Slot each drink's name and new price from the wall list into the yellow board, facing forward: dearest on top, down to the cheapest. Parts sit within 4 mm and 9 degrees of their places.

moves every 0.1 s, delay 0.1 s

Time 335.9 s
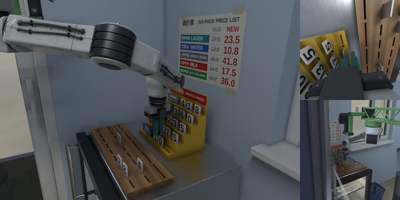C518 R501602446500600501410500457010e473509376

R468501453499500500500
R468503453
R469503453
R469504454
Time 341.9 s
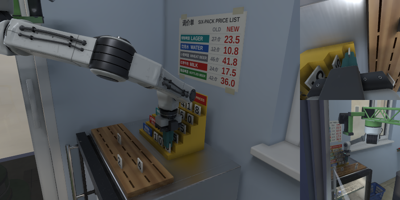C518 R513612442500600501410500457004e472517380

hold
hold
R499500500500500500514
R499500500500500500506
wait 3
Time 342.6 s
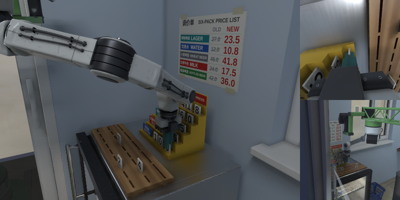C518 R513613442500600501410500457004e472517380

R500500500
hold
hold
hold
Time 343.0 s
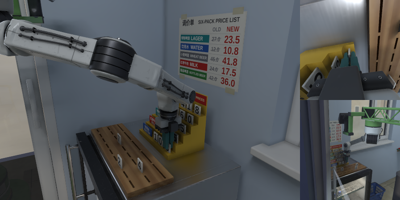C518 R513614442500600501410500457010e472518380

hold
R500488500
R499475500
R495464499
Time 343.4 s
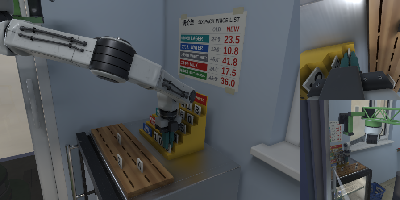C518 R513612442500600501410500457010e472517380

R488460498
R477461496
R466467494500500501540
R459473493
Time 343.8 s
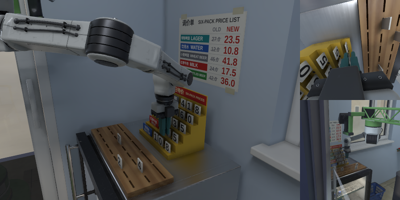C518 R508596441500600501410501457010e472505374

R457478493
R458482493
R461484493
R470488495
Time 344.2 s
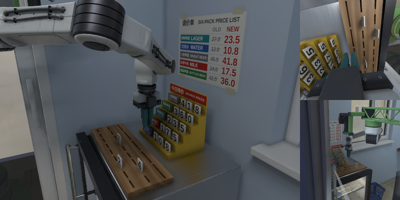C518 R493587438500600501410500457011e468496365

R479492497
R487495498
R492496499
R496498500500500500500
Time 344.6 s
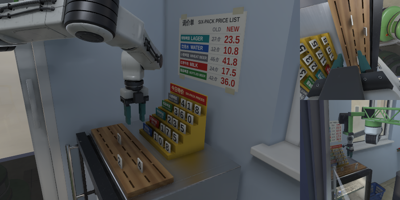C518 R481583437499600501410500457050e466492362

hold
hold
hold
hold
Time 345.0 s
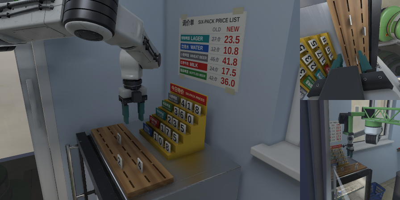C518 R480582437500600501410500457050e466491361

hold
hold
hold
hold
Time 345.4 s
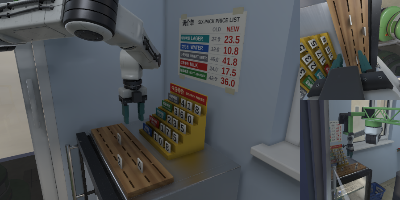C518 R480582437499600501410500457050e466491361

hold
hold
hold
hold
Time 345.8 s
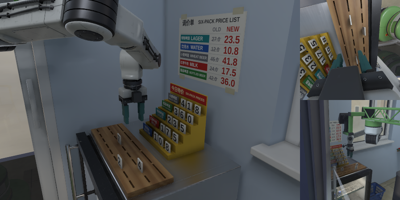C518 R480582437499600501410500457050e466491361

done
